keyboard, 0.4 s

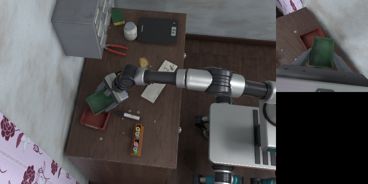R -193 1345 611, -51 86 -1, -50 -29 81, 90. Camera 1425, -2 90 44, 100 2 0

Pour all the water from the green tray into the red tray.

> a6 r7 s1 i8 q3 j1 x6
